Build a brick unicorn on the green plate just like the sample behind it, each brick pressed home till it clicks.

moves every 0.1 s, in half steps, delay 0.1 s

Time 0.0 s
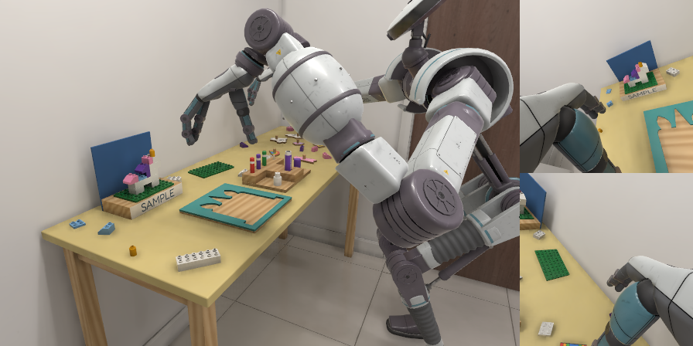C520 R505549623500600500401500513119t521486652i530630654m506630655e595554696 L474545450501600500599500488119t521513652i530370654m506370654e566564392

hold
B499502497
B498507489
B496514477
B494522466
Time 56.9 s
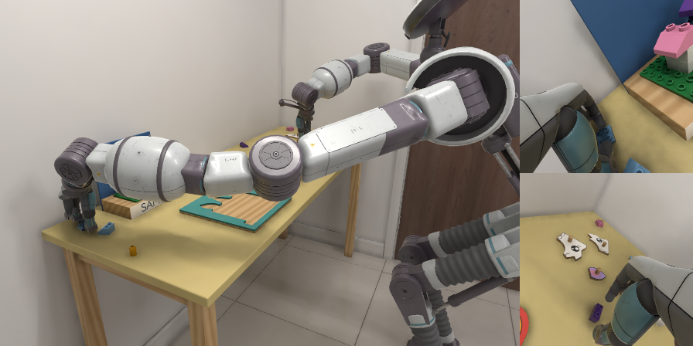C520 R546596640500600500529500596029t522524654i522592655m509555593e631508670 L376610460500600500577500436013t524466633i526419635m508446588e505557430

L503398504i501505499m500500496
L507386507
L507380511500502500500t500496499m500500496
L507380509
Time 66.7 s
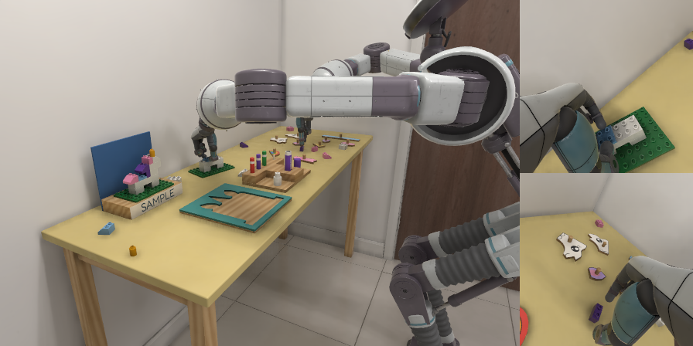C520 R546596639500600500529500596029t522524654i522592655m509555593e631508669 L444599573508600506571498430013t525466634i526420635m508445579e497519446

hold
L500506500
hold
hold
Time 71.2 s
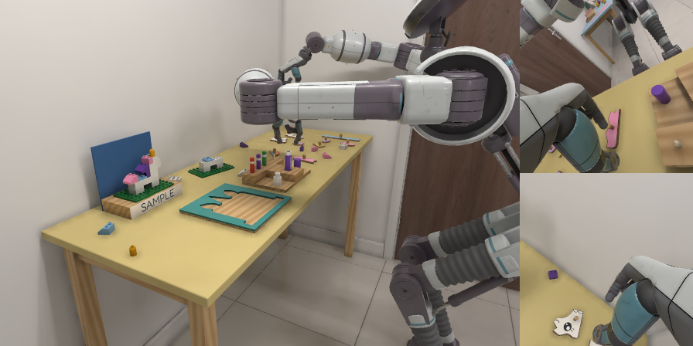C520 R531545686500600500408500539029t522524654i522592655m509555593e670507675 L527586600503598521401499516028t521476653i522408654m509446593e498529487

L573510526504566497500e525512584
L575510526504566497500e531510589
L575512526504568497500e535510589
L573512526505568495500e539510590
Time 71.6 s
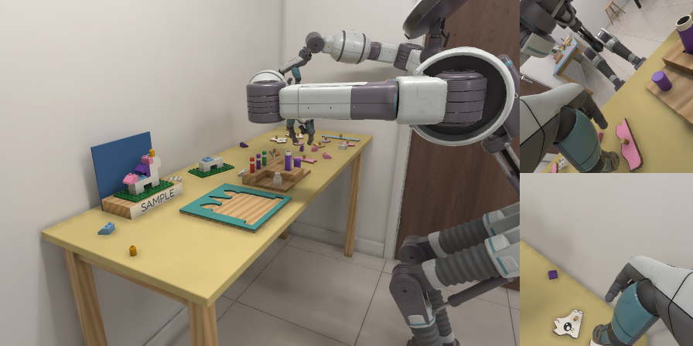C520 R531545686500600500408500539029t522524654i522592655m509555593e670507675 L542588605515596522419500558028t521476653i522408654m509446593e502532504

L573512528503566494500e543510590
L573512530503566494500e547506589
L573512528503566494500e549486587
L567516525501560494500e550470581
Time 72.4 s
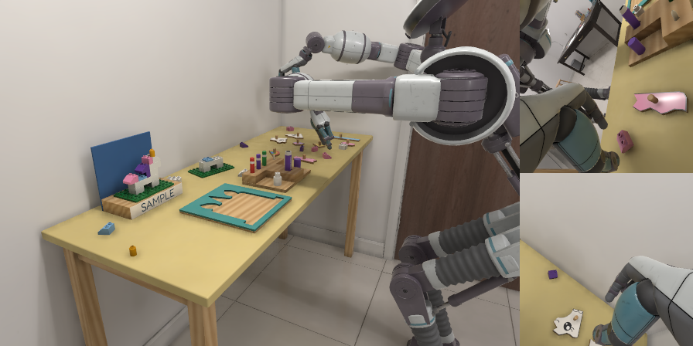C520 R532545686500600500408500539029t522524654i522592655m509555593e670507675 L568595614535594505484500599028t521476653i522408654m509446593e518531535

L500500500
hold
hold
L494518497t500497500i500503500
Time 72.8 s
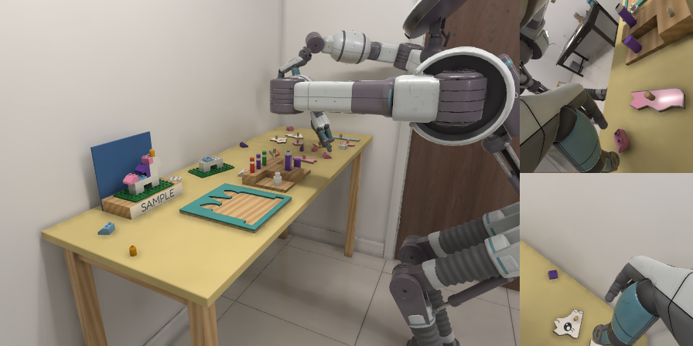C520 R531545686500600500408500539029t522524654i522592655m509555593e670507675 L568596614535594505485500599028t521476653i522408654m509446593e519532535

L489536493500502500500t500495500i500504500m500500499
L489546493t500499500i499500500
L492538497t500498500i500501500
L498522500t500501500e500506498
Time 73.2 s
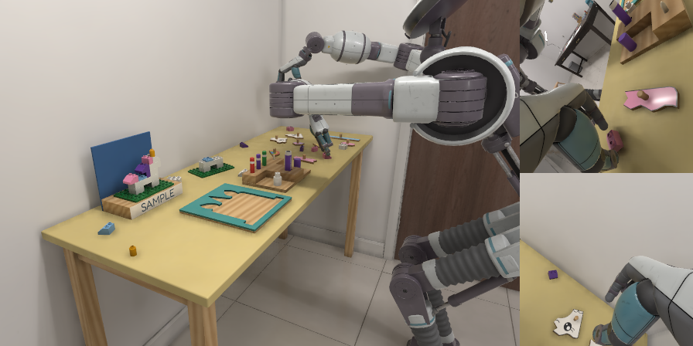C520 R531545686500600500408500539029t522524654i522592655m509555593e670507675 L566602613535594505486500599023t522472653i522411654m509446593e518535534

Li500501500m500500501
hold
hold
hold
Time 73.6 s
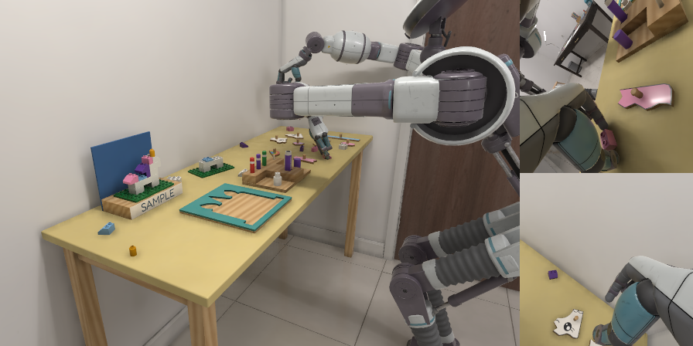C520 R532545686500600500408500539029t522524654i522592655m509555593e670507675 L566605613535594505486500599024t521473653i522411655m509446593e518536534

Lt500497500i500503500
Lt500495500i500504500
Li501504500
Lt500496500i501504500
Lt500496500i501504500
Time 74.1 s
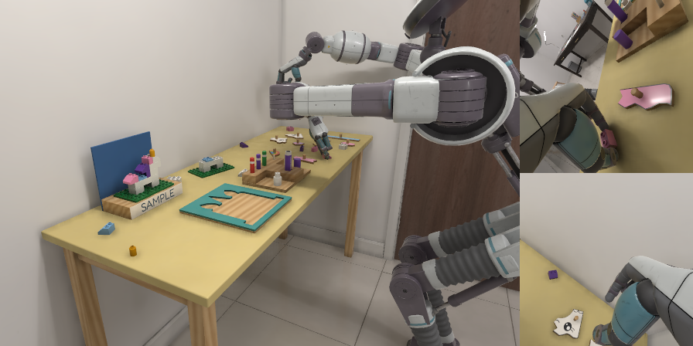C520 R531545686500600500408500539029t522524654i522592655m509555593e670507675 L566605613535594505486500599018t522469653i523415655m509446593e518536534

Lt500496500i500504500
Lt500501500i499500500
Lt500496499i500505499m500500498
Lt500490497i501510497m500501496
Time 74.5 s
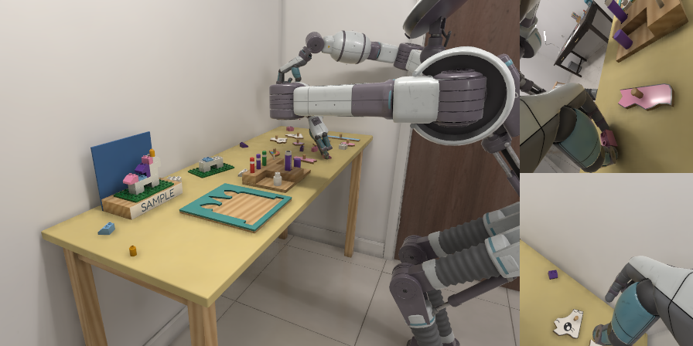C520 R531545686500600500408500539029t522524654i522592655m509555593e670507675 L566605613535594505486500599015t522467653i523417655m509446593e518536534

Lt501486497i502513497
L500486500m500500496
L500460500i502512497m500500496
L485438494500486500500i502513497m500500496e481468477
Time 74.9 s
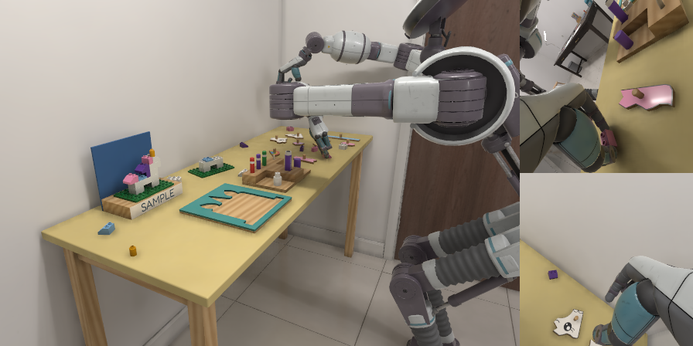C520 R531545686500600500408500539029t522524654i522592655m509555593e670507675 L566603613535594505486500599012t521465653i523418655m509446588e518536534

L460432483500464500500m500500496e461466447
L435438473500446498500e446472418
L423444468502436498500m500500496e442480404
L421454468500434498500e445484394
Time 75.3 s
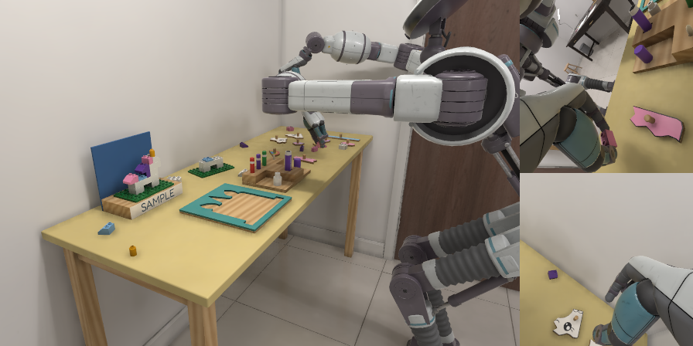C520 R531545686500600500408500539029t522524654i522592655m509555593e670508675 L557590610532594514461500592012t521465653i523419655m509446584e512530525

L423462468500432498500t502487497m500499497e450488391
L423470470500432498500e456490389
L423478470500432498500e462494390
L423486470500434498500m500499498e468496391
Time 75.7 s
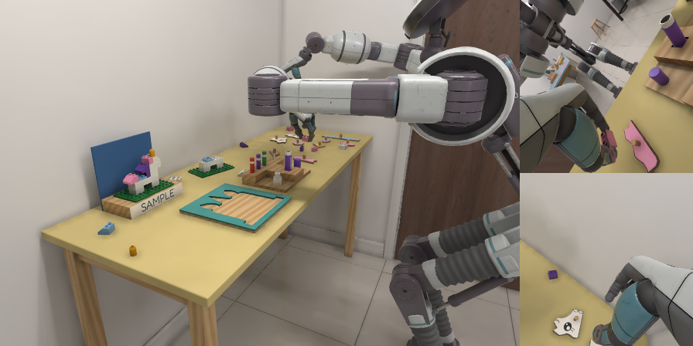C520 R532545686500600500408500539029t522524654i522592655m509555593e670507675 L542583604522594527423500564013t521465653i523419655m509445580e502527504

L425494470500434500500e473498394
L425498470500432500500e479498396
L425498472502432500500e484496393
L425500472502432498500e489494400
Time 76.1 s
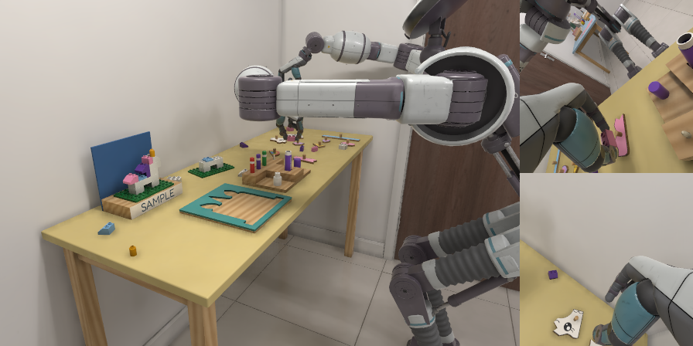C520 R531545686500600500408500539029t522524654i522592655m509555593e670508675 L526582598507594534402500522013t521465653i523419655m509444578e497526483

L427502472502434498500e492492402
L425500474502434500500e497486411
L425502474502434500500e499484411
L425498474502432500500e503480418
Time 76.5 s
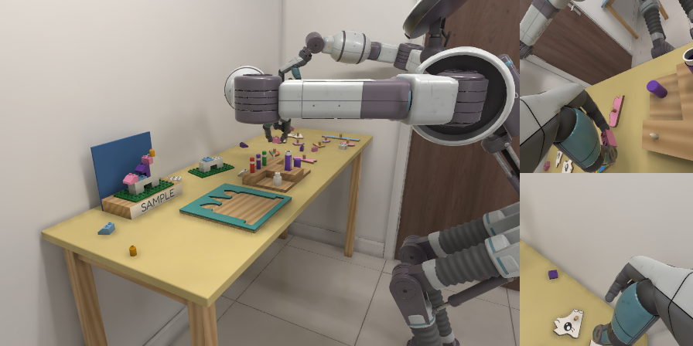C520 R531545686500600500408500539029t522524654i522592655m509555593e670507675 L510582593492594534403500476013t521465653i523419655m509444578e495524464

L427500472500432500500e505476426
L424498476500432502500e508466437
L426500476502434502500e509462447
L426504476502434502500e510454457
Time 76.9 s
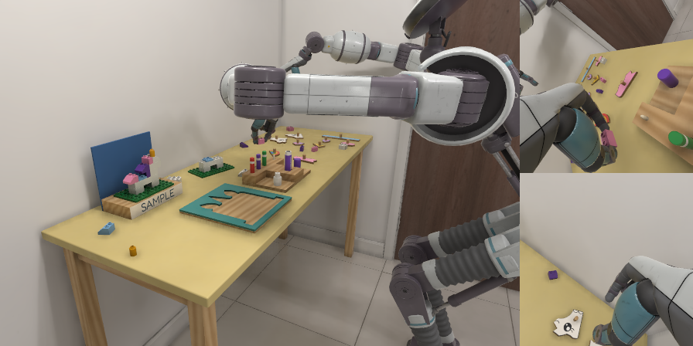C520 R531545686500600500408500539029t522524654i522592655m509555593e670507675 L494581587477594526425500434013t521465653i523419655m509444578e496518450

L424500476502434500500
L422500476500432500500
L422502476500432502500
L422502478500432502500e508450497
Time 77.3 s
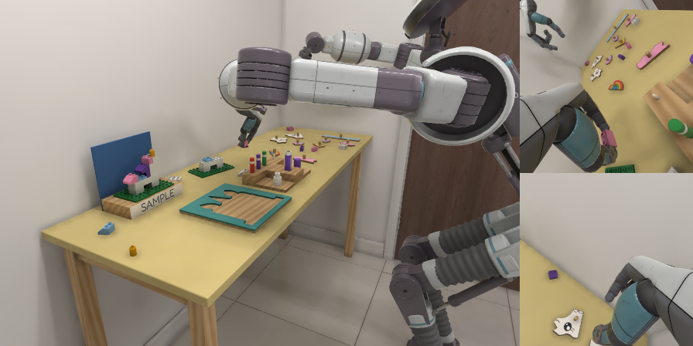C520 R531545686500600500408500539029t522524654i522592655m509555593e670507675 L479582582468594513463500407013t521465653i523419655m509444578e498510442

L422502480500432502500e505460505
L420504480500432502500e502474512
L418506477499432504500e500486518
L418514477498432504500
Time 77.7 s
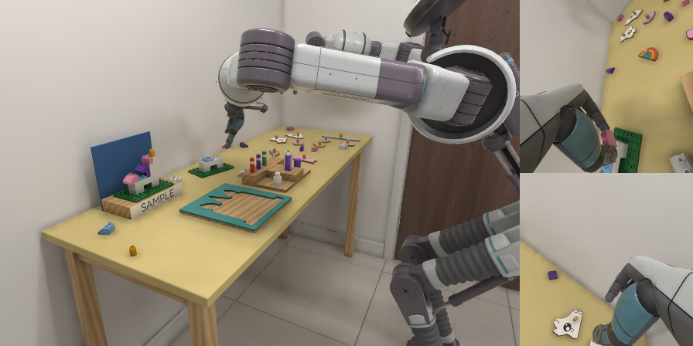C520 R532545686500600500408500539029t522524654i522592655m509555593e670506675 L463582576466594498509501400013t521465653i523419655m509444578e500502442

L418512479498432504500
L420516480498434502500e493508541
L422520478499436504500e492508547
L434524483498446504500e494510546
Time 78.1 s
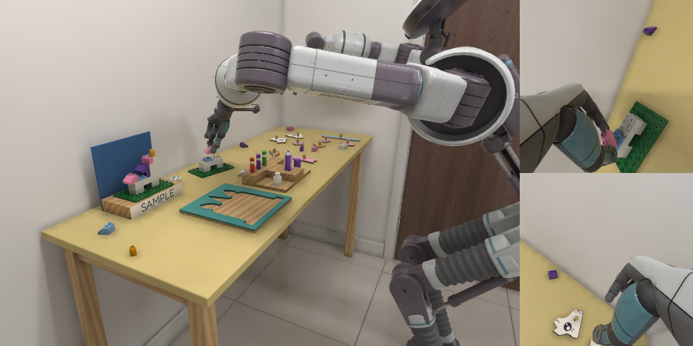C520 R531545686500600500408500539029t522524654i522592655m509555593e670507675 L448585571471594482552500415013t521465653i523419655m509444578e499503448

L457536490498464504500e495516536
L481540493498482502500e495518526
L492518499
hold
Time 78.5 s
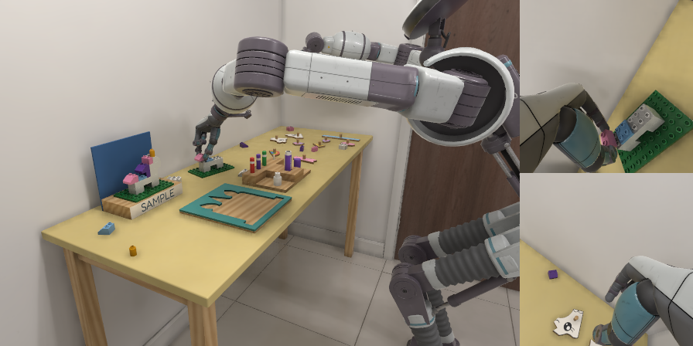C520 R531546686500600500408500539029t522524654i522592655m509555593e670508675 L440591569475594476570500428013t521465653i523419655m509444578e497506454

hold
L500502500
hold
hold
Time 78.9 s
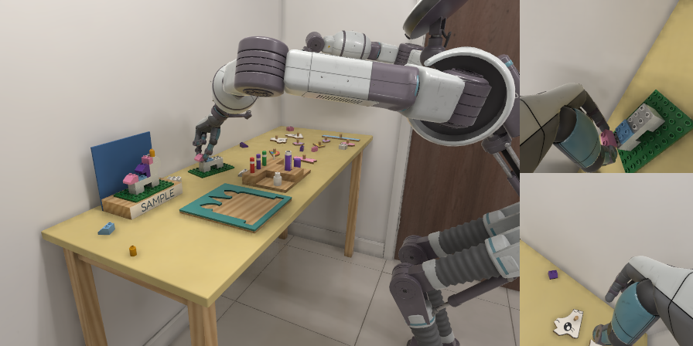C520 R532545686500600500408500539029t522524654i522592655m509555593e670508675 L440591568475594476570500428013t521465653i523419655m509444578e497506455

hold
L500502500
hold
hold
hold
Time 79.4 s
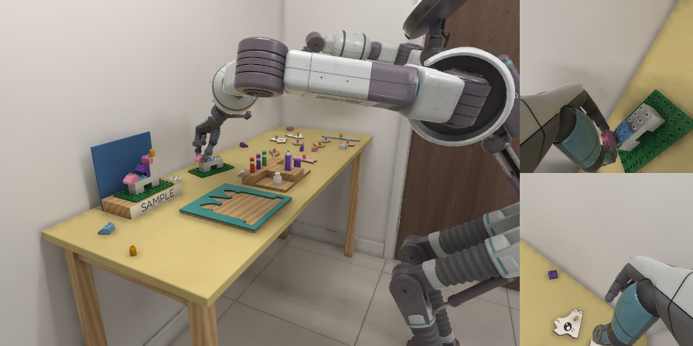C520 R531545686500600500408500539029t522524654i522592655m509555593e670508675 L440592569475594476570500428013t521465653i523419655m509444578e497506455

L502500502500498500500
L505502505500496500500
L505506507
L501508506
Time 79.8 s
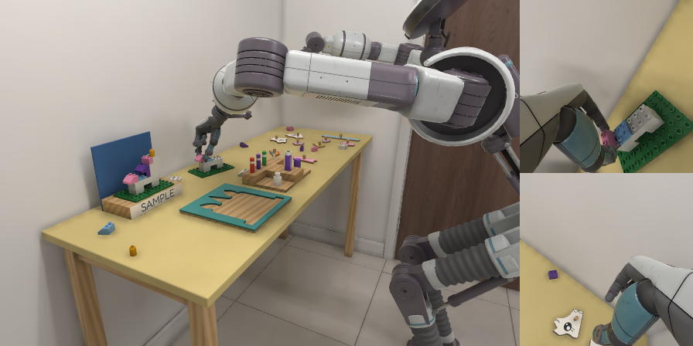C520 R531545686500600500408500539029t522524654i522592655m509555593e670508675 L441592569475594475571500429013t521465653i523419655m509444578e497506456

hold
R500500500 L498504500
hold
hold
